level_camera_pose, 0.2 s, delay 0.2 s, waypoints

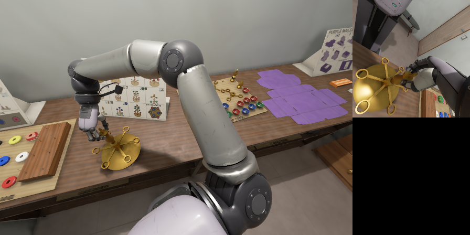R -262 375 206, 0 100 0, -9 0 -100, 21, tips 15 24 104, 20 57 105, 5 57 105, -8 35 52. Base. Head -31 54. Camera 557, 0 81 59, 100 0 0
R435594302500600500491500400021t500500500i500500500m500500500r500500500 B500500500 E500500

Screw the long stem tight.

R435594301500600500425500434007t499515496i499495499m500495498r500500497
